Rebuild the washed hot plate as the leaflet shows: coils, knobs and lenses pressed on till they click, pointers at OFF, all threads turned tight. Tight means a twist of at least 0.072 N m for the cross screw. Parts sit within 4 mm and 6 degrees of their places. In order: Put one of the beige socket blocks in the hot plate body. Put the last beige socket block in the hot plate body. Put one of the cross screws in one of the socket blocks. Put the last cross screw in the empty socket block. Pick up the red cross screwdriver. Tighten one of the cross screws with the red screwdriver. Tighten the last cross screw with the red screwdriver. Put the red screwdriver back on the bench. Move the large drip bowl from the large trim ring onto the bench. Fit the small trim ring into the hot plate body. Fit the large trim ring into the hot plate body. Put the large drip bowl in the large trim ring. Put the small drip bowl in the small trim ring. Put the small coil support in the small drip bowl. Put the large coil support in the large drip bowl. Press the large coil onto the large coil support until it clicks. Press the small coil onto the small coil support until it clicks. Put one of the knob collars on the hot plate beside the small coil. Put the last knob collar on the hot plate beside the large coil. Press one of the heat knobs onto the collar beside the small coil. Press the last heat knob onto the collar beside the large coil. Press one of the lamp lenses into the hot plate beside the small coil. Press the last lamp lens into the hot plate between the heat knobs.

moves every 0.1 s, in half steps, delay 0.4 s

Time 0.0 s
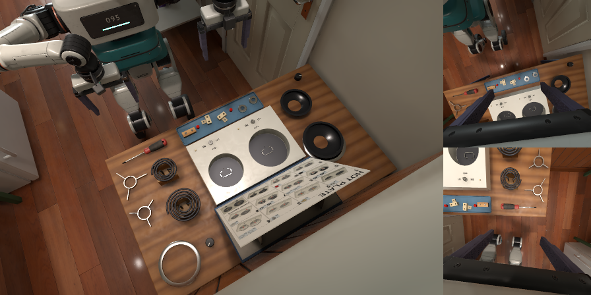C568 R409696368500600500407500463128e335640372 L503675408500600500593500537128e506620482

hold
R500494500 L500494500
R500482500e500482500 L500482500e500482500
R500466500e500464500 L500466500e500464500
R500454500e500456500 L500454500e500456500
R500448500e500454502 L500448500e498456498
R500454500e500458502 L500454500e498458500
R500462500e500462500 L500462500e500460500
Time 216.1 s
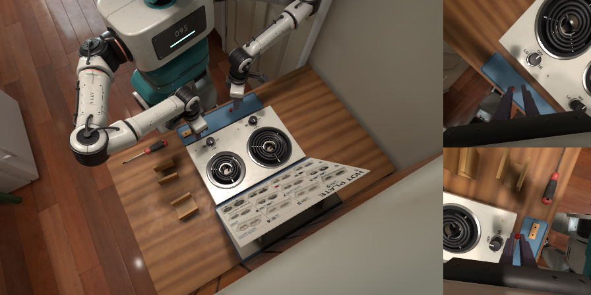C568 R475737356500600500439500579014e421648311 L514738394500600500484500401024e571652441

R501500494498498500500
L500502500
R500500500
hold
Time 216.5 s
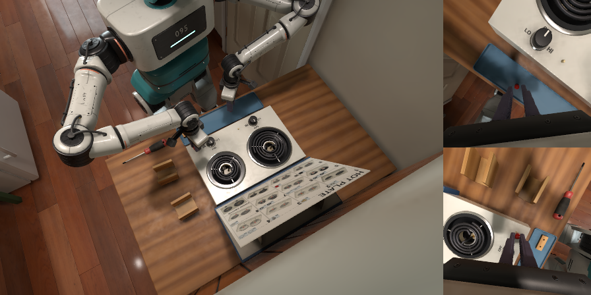C568 R475737345500600501431500573014e412647310 L509750399500600500472500404024e569659438

hold
R500504502
R498510502
R498514500
R500516500
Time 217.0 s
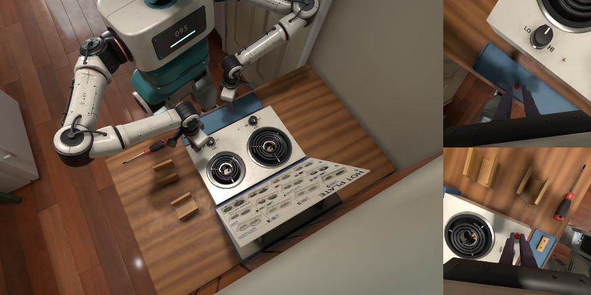C568 R475737344500600500431500572014e412647310 L509751399500600500472500404024e569660437

R500516500
R500516500
R500520500
R500526500
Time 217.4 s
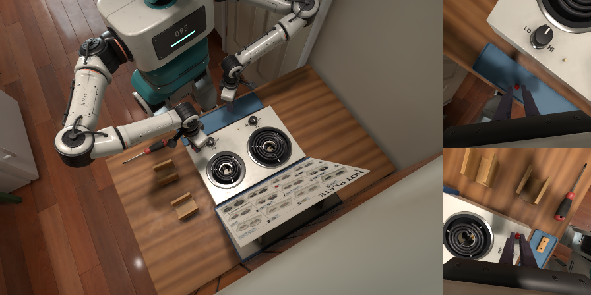C568 R474739345500600500431500572014e412648310 L509751399500600500472500404024e569660437

R500526500
R500524500
R500510500
R500498500
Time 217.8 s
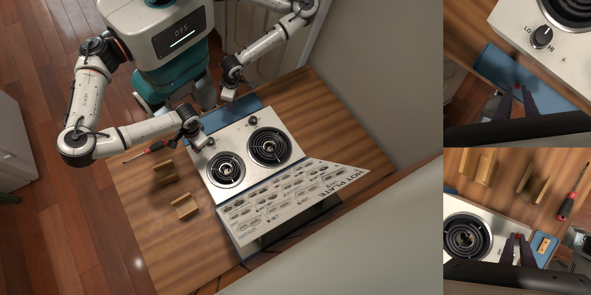C568 R475741345500600499431501572014e413649310 L509750399500600500472500404024e569660437

R500494500
hold
hold
hold
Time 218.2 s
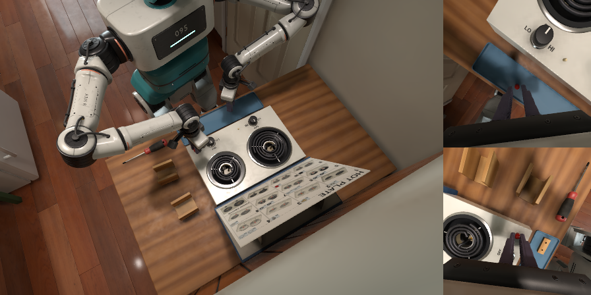C568 R475741345500600500431500572014e413649310 L509751399500600500472500404024e569660437

L502510500
L502520500
L500526502
L498526502
R500496500 L498518500
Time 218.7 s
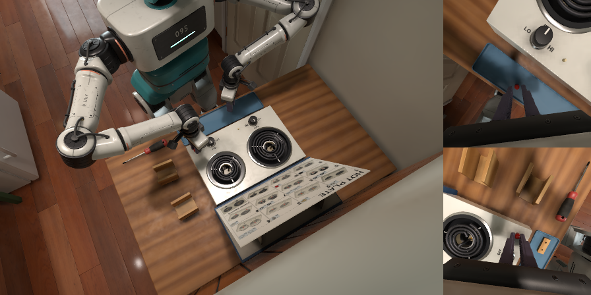C568 R475741345500600500431500572014e412650310 L509751398500600500472500404024e569660437

R500500500 L500508500
hold
hold
R500500500500500500510 L500500500500500500476
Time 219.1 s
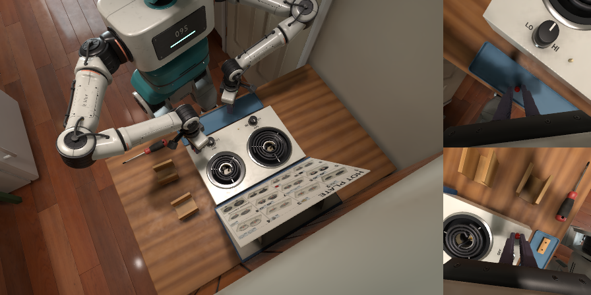C568 R475741345500600500431500572014e412650310 L509756399500600500472500404024e569663437

R500500500500500500506
hold
hold
hold
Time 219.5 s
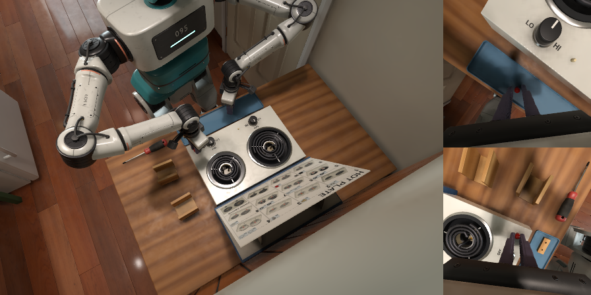C568 R475741345500600500431500572014e412650310 L509757399500600500472500404024e569663437

hold
R500498500 L500498500
R500486500 L500488500
R496470499500500500540 L500472498500498500500
